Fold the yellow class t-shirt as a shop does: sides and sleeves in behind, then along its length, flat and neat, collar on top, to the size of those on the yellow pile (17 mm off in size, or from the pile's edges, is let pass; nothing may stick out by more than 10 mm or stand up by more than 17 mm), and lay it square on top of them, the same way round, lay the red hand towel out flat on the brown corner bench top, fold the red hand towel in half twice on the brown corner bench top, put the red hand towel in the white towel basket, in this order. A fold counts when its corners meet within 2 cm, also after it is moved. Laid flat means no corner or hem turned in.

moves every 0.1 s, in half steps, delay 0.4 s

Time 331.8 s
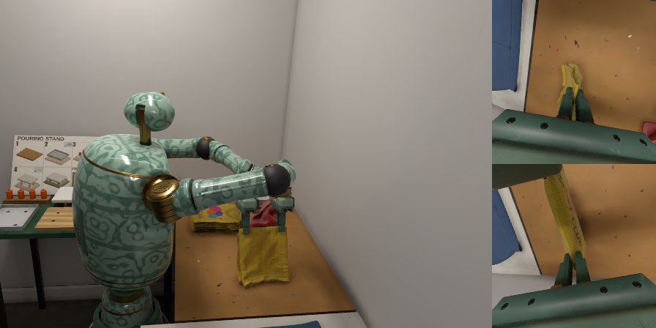C519 R545673567505598483472518594008e530601508 L514672561505598482472519594008e469618628

R496460509507500504500 L497462510508500502500
R497464510508500502500 L497464510508500502500
R497466510508502502500 L496466512505502503500
R497468510506504501500 L496470513505504503500
R498470508504506502500 L496472516506508501500
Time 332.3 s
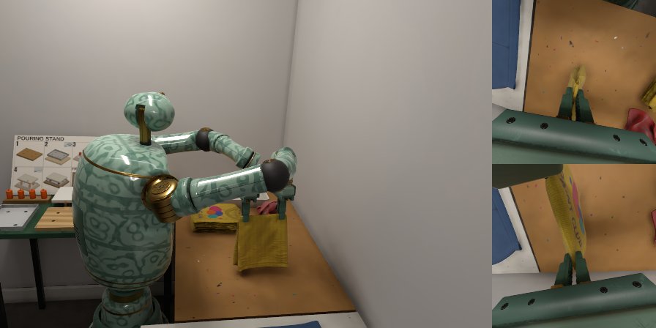C519 R545663570503599489472512595008e528597506 L513662563504599489472511595008e468610626

R499472506505508503500 L497472519506510501500
R497472505506512501500 L496472521506512501500
R498474504504514500500 L496474521504514500500
R499476502504516500500 L496478522504516500500
R499478502504516500500 L497480523504516500500
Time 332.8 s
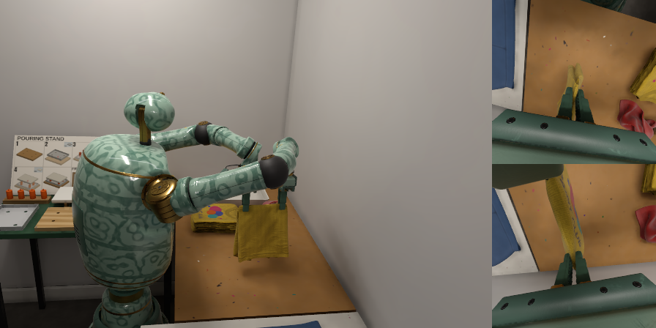C519 R544654572501600494475506597008e527594505 L513654567502600494476506597008e467604625

R499482502504516502500 L498484521504516500500
R499486502504518502500 L498486521504518500500
R499490502504518500500 L498490521504518502500
R500492500504518500500 L500492522504518502500
R501494498503520499500 L502492523503520499500
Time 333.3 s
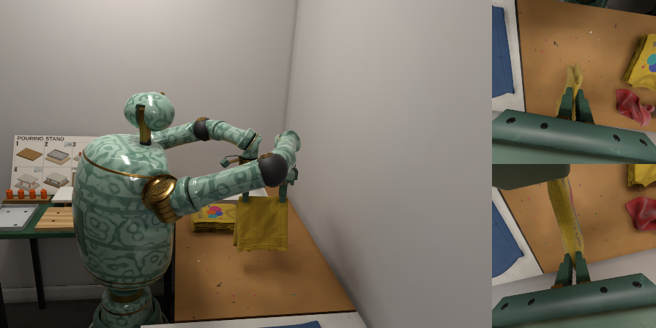C519 R544648573500600499489501599008e526592503 L512647573501600499489501599008e466600627

R499494497503522499500 L501494525503522499500
R498492499503524499500 L503494526503524499500
R499492497503526499500 L505494525503526499500
R500494496503526499500 L506494528504526497500
R498496495503526499500 L506496528504526497500
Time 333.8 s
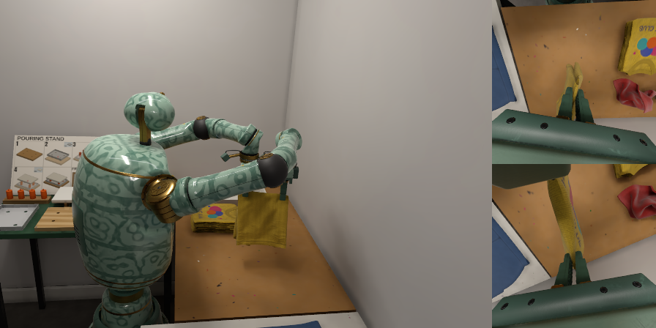C519 R545646573500600502507498600008e526592502 L512645579500600502507498600008e465600630

R497496496503526499500 L507496526501526498500
R498494495503526499500 L510496525501526498500
R498496495503528499500 L510496525503526499500
R496496496503528499500 L511496523504526497500
R494498495503524499500 L510498521502526496500
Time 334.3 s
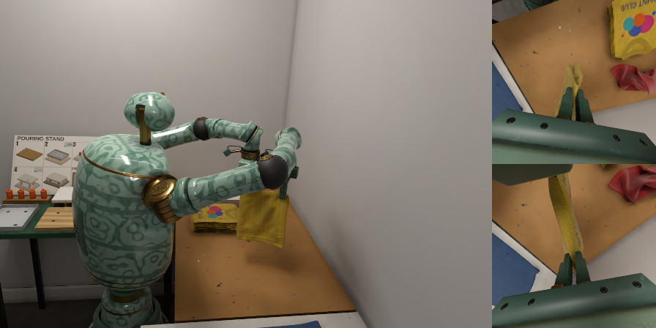C519 R544644572502600504533496594008e526592499 L514644587502600504533496594008e464602635

R494498495503524499500 L510500521501524498500
R496498496503524499500 L511498519503524499500
R496498496501524498500 L513498518504524497500
R494500495501524498500 L513500518502524496500
R491498496504526497500 L513500520502524496500
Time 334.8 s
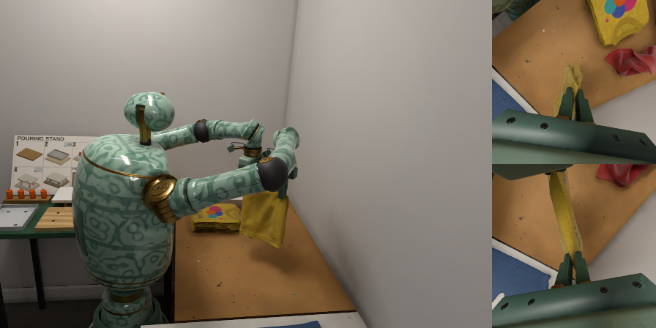C519 R544644571503600506553493585008e526593497 L516643593504600505553494584008e464605638

R491498496504526497500 L513500518502526496500e503522504
R491498496501526498500e503508495 L514500516502528496500e504524502
R491500496501526498500 L515498514502526496508e502520501
R491500496501526498500 L517498515502526496500
R490498497502526496500 L515500514502524496500
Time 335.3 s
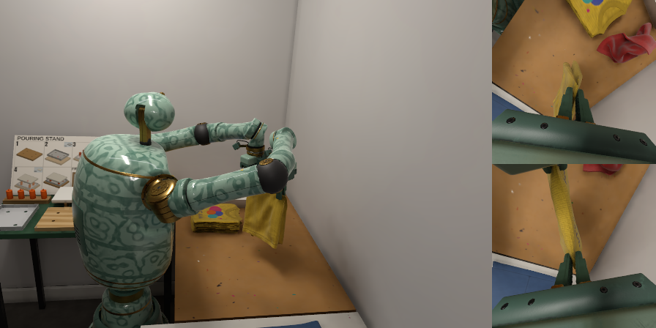C519 R542644570507600507571490570008e526593495 L520643598507600506571491570008e464608639

R492498498502524496500 L514500512502522496500
R492498498501520498500 L514500512502522496500
R492498498501520498500 L513500509501520498500
R493500501501516498500 L510498507501516498500
R493500501501512498500 L508498506501512498500
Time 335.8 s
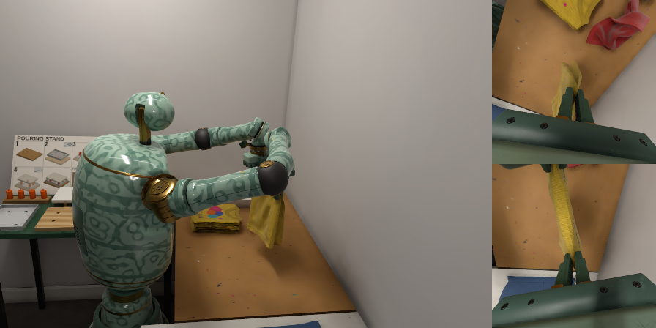C519 R540644569511599506586487549008e526594494 L525643602511599506586488549008e465614639

R496498500501510498500 L505500503501508498500
R498498499 L504500502501506498500
R498498499500502500500 L500498500
hold
hold
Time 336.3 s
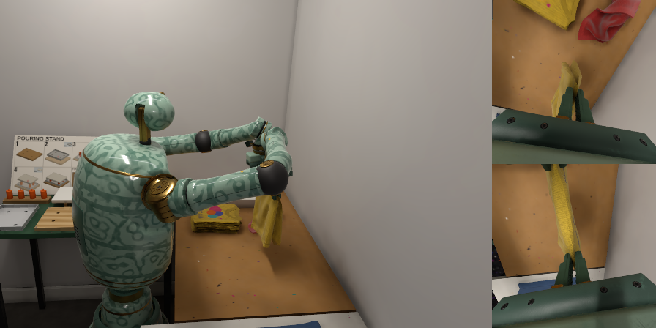C519 R539644569513599505592486537008e526594494 L528643604512599505592487537008e466616638

hold
B500501503
B501503513
B501506529
B501510544
R496498503500502500500 B502513556
B502514564
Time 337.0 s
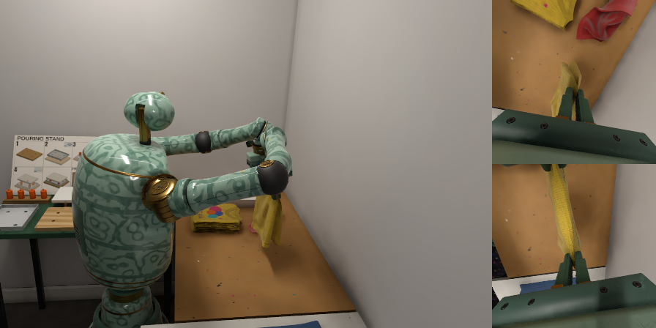C519 R538644570513599505592486536008e527594496 L528643605513599505592486536008e464617640

B502515570
B502516570
R497498501 B502515565
B501513557
B501510546
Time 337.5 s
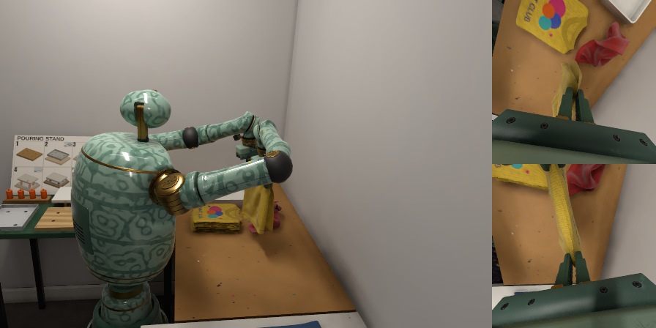C519 R531644596512599507585486550008e532594520 L514643630512599507585486551008e447617652

B501507531
B501503516
hold
hold
hold
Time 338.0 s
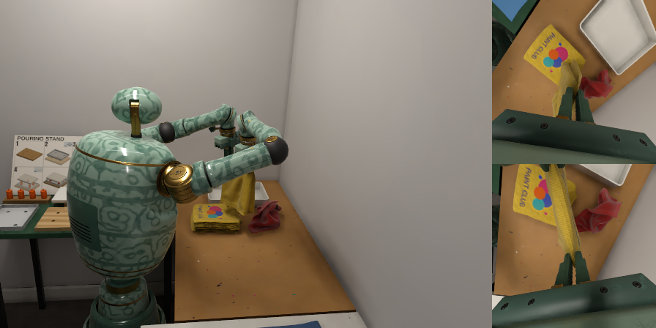C519 R512644632510599509571486569008e531594559 L488643660510599510571486569008e417617666

hold
hold
R498500499500498500500
hold
hold
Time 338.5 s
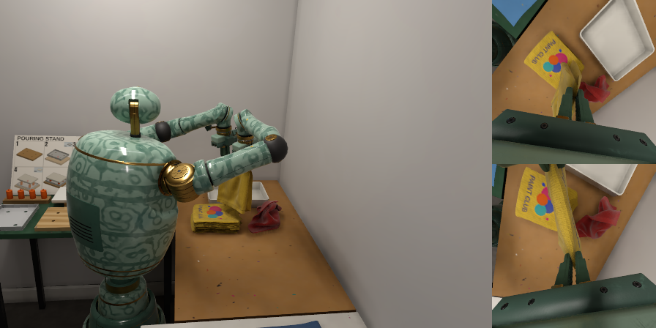C519 R511644633510599510570486570008e531594560 L487643661510599510570486571008e416617666

hold
hold
hold
hold
hold
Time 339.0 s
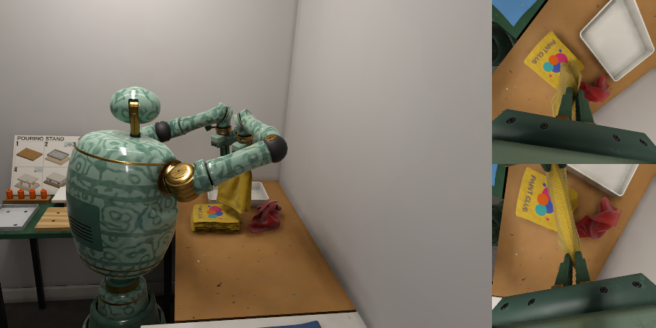C519 R511644634510599510569486571008e531594560 L487643661510599510569486571008e416617666

hold
R500498500501502498500 L500498500500502500500
R501500498501506498500 L502498501501506498500
R501500498502508496500 L504500504502508496500
R501498498504510497500 L510500507502510496500
R500498500504512496500 L513500509504512496500
R503500499504514496500 L514500512505514494500
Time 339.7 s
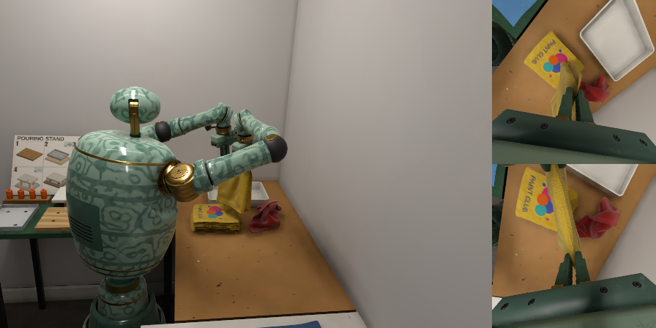C519 R511644634510599510570486570008e531594560 L487643662510599510570486570008e416617666

R503500499505516494500 L514500512505514494500
R503498499505516494500 L516500512505516494500
R502498501504516493500 L519500512506516492500
R502500501504518493500 L521500512504516491500
R502500501504518491500 L519500512504516491500
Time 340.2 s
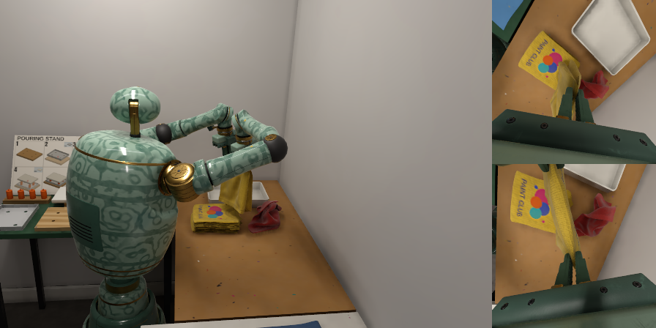C519 R512644634514598512576481562008e531594560 L490643664514598511576482562008e417620665

R502500501504516491500 L519500512504516491500
R502500501504514493500 L518500509504516491500
R502500501504514493500 L516500508504514493500
R502500501504514493500 L513500509504512493500
R500502500504512493500 L513502509504512491500
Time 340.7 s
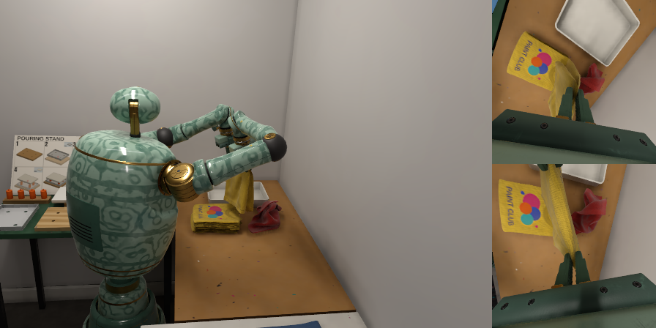C519 R512644634523597513584474548008e531593561 L495644667522597513583474549008e419624663

R500504500504512493500 L514504507504512491500
R502504501504514493500 L514506507504512491500
R501506503504514491500 L516506508503512490500
R501508503503514490500 L516508508503512490500
R501508503502512492500 L514508507502512492500
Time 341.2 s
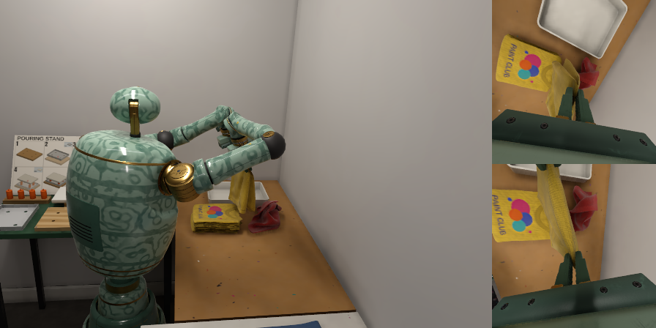C519 R513645635531594513587466535008e529592564 L500644670531594513587466535008e420628662

R502508501502512492500 L515508505502512492500
R500508500502512492500 L513508504502510492500
R499506502502510492500 L512506504502510492500
R499506502501508494500 L509504504502508492500
R500504500500508496500 L507506504501506494500
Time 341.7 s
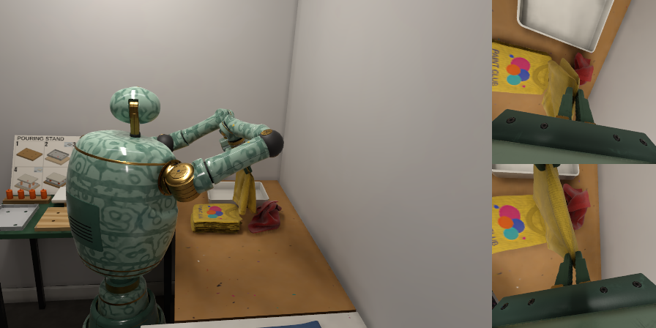C519 R514647635540591511588459524008e528592567 L504646672540591510588459524008e419631662

R500502500 L505504503502506496500
R500502500501502498500
L500500500
hold
hold
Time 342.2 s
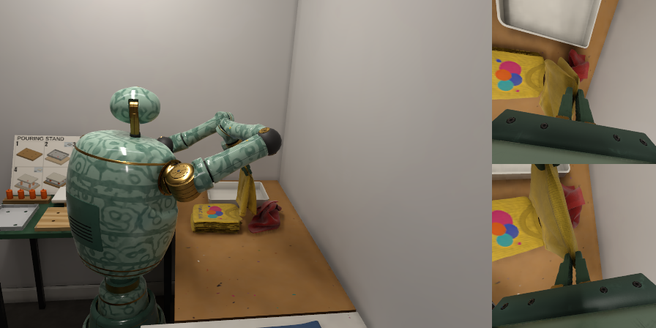C519 R514649636546589508587454516008e527591570 L507649673546589508587454516008e419634662

hold
hold
hold
hold
hold
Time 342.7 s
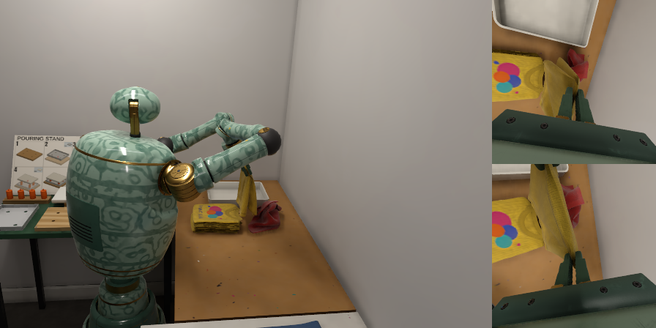C519 R514649636546588508587453515008e527592571 L508649674546588508587453515008e419634662

hold
R502500501501502498500 L503498499501500498500
R505500503 L506500501
R511504505501500498500 L511504505499500497500
R517506506500500496500 L516506508500500496500
R519506507501500494500 L519508507501500494500
R516506508 L515508505
R511508505502500496500 L511508505502500496500
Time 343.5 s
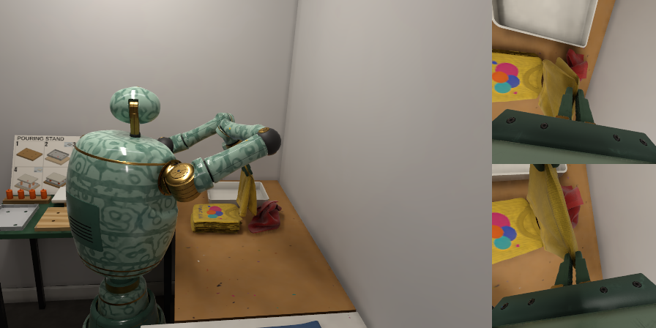C519 R515650637547588508587452515008e526592571 L509649674547588508587453515008e419634662

R507510504500500496500 L508508506503500495500
R503512504500500496500 L503512504
R501514503 L499514502499500497500
R499516502501500498500 L499516502499500497500
R498516499501500498500 L497516501
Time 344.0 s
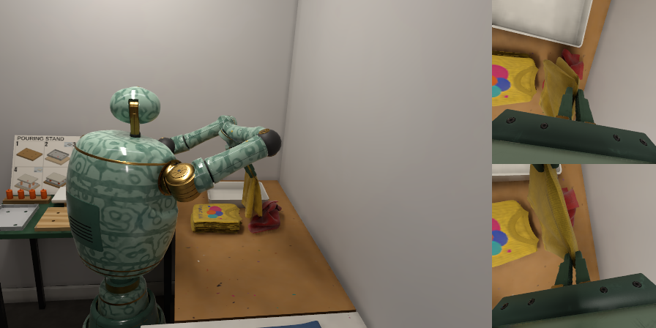C519 R519652639550586509585449515008e527593571 L513652676550586509585449514008e420634660

R496514498 L497514501501500498500
R496512498501500498500 L498512499
R494508499 L494508499
R492504498 L489502499
R486500497 L486500497
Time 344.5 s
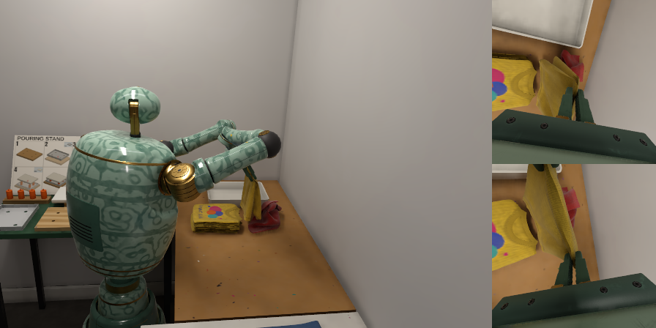C519 R519657639552585509584447515008e527595573 L513656677552585509584447514008e419637661

R480500495 L479500496
R476500495 L476500495
R474500494 L473500496
R474500494 L473500496e483522507
R474500494 L473500496
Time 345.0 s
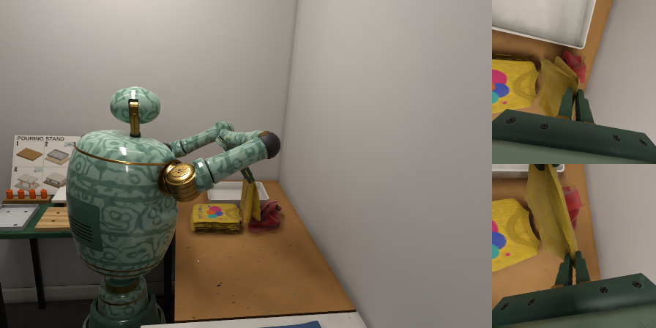C519 R516659639552585509583447515008e526596575 L510658676552585509584447514008e416641663

R474502494 L473502496
R472504493 L473504496501500498500
R471506495501502498500 L473504496
R470508494 L470506497501500498500
R470508492499500497500 L470506494
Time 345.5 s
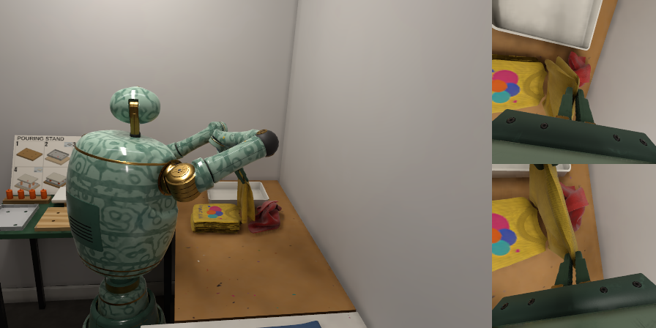C519 R510659638552585509583447515008e525595577 L503659675552585509584447514008e411647666

R470508492499500497500 L470508494501500498500
R470510492500500496500 L471508495502500496500
R470510492 L471510495
R471512490499500497500 L471510495499500497500
R473514491502500496500 L472514493500500496500
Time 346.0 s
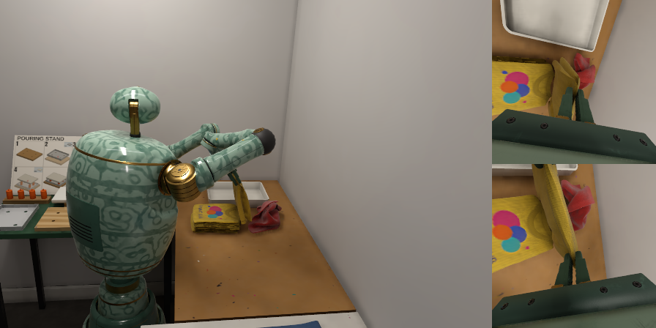C519 R503661636554584509583445514008e523595581 L496660673554584509583445514008e406651668

R472516493502500496500 L471516495
R470518492500502496500 L470518494502498496500
R470520492501502494500 L470518494500498496500
R472520493501500494500 L471518495500500496500
R475516492 L476516495502500496500
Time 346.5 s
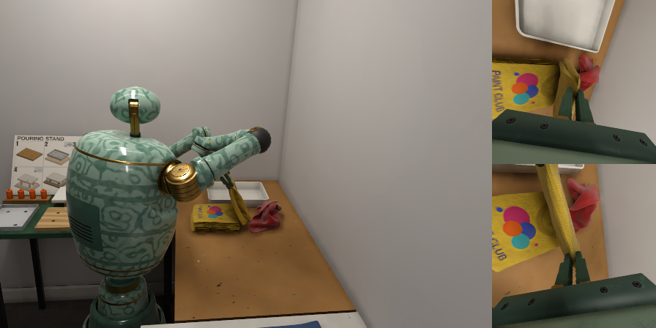C519 R495665634556582510581443514007e519596587 L489664671557582509581443513008e398658670

R479514492499500497500 L480516495502500496500
R485510495 L486510497502500496500
R490508497501500498500 L489506499
R495504497 L495502497
hold
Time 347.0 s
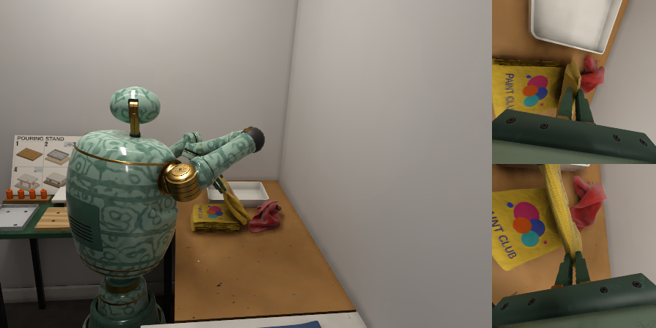C519 R487670632560579510578439514007e513598595 L481669669560579510578439513008e388665670

L500500500
hold
hold
hold
hold
hold
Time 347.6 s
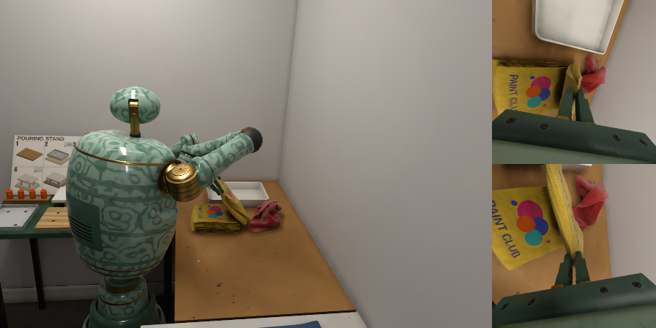C519 R486671632561579511578439513007e512599596 L480671669561579510578439513008e386667670

R495502497 L494502499
R490506497499500497500 L489506499501500498500
R482512496500500496500 L481512497500500496500
R477516493501500494500 L475514497501500494500
R472520493501500494500 L471518495501498494500
R470520492501500494500e463506531 L471522495503498495500
R472522493501502494500e463504529 L473522496503500495500
R474522494e465506525 L473522496502500496500
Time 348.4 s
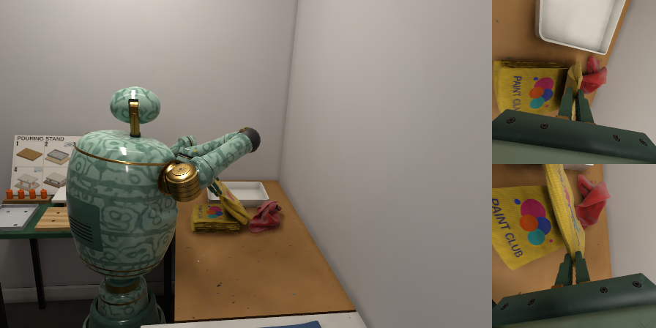C519 R483673631562578511576437513007e510600598 L477673669562578510576437513008e383669670

R479520494502500496500e473514522 L478520496500500496500e470524485
R481520493501500494500 L480522495501500494500
R480522495 L481522497
R480522495500500496500e471510519 L481520497502498496500
R483522494501500494500e466504519 L482522496502498496500
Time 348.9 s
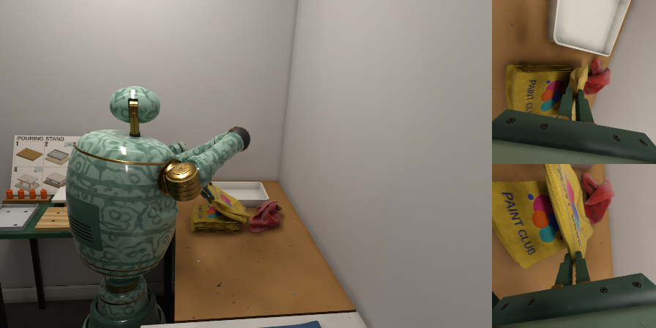C519 R476680630566574511573433512007e500602607 L469679667566574511573433512008e372676666

R485522495e467508517 L483522498503500495500
R487520496502500496500e475516514 L485520499501500494500
R487520496500500496500 L486520497
R487520496500500496500 L487520498502500496500
R488520496500500496500 L487520498503500495500
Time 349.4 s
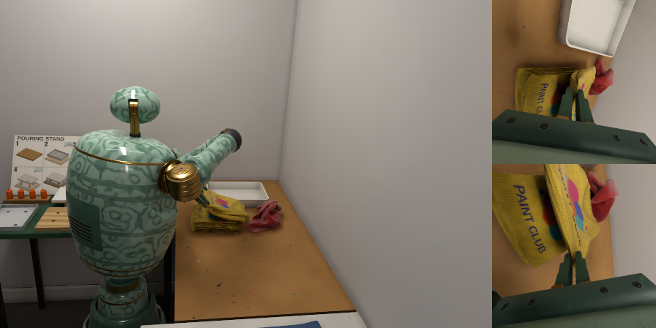C519 R471686629570571512570429512007e491606612 L465685666569571512570430512008e363681662

R488520496500500496500 L487522498
R488520496502502496500 L489522499500498496500
R490520497502502496500 L489520499500498496500
R493518496500500496500 L489516499502500496500
R493512496 L494512499
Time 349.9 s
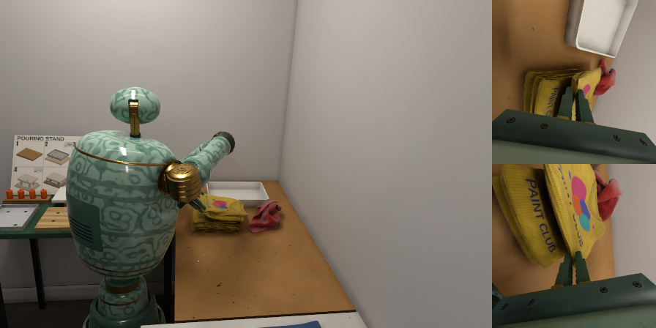C519 R468691628572568512567427512007e486610615 L461691665572568512567427511008e357684659

R496508498 L496508500501500498500
R499504497
L500500500
hold
hold
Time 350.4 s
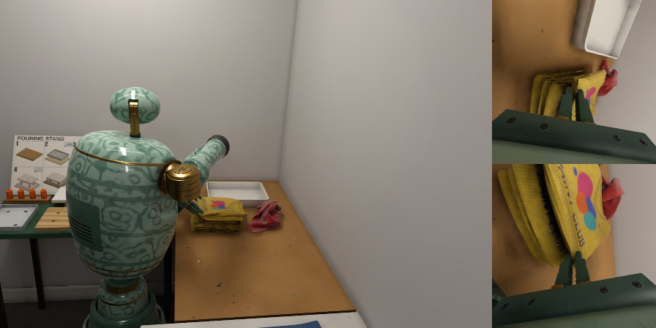C519 R465696628575565513564424511007e481614617 L459695665574566512565425511008e352686656

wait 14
R499502497 L498502499
R498504499 L498504499
R496508498501500498500 L497508501501498498500
R496510498 L496510500
R495510497499500497500 L494510499501500498500
R495510497 L494510499501500498500
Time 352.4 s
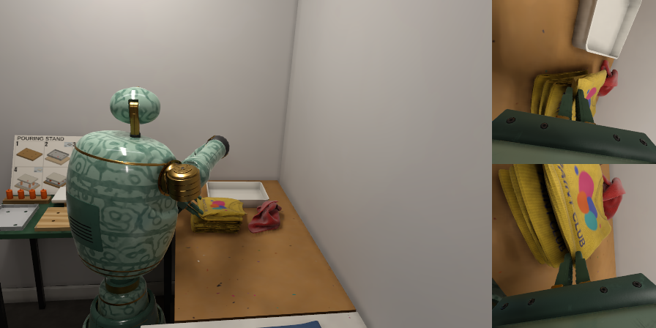C519 R465697628574566513565424511007e481615617 L459696665574566512565425511008e351686655

R495508497 L494508499
R495506497501502498500 L494506499501500498500
R493506496 L493506501
R493504496498500499500 L491506500
R493504496 L491506500
